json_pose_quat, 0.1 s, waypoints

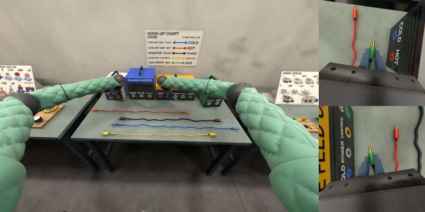R 928 -81 887, 10 -49 -87, -98 -20 0, 15. L 897 450 899, 7 50 -87, 99 -14 0, 15. Base. Head 3 40. Camera 151 8 1472, 75 4 -66, 5 -100 0
{"right": {"position": [0.928, -0.081, 0.887], "rotation": [0.163, 0.747, -0.613, 0.200], "gripper": 0.015}, "left": {"position": [0.897, 0.450, 0.899], "rotation": [0.170, -0.728, -0.634, -0.196], "gripper": 0.015}, "base": [0.000, 0.000, 0.000], "head": [0.051, 0.703]}

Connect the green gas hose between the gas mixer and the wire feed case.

{"right": {"position": [0.923, -0.099, 0.913], "rotation": [0.152, 0.781, -0.569, 0.209], "gripper": 0.000}, "left": {"position": [0.895, 0.400, 0.920], "rotation": [0.159, -0.761, -0.595, -0.204], "gripper": 0.000}, "base": [0.000, 0.000, 0.001]}
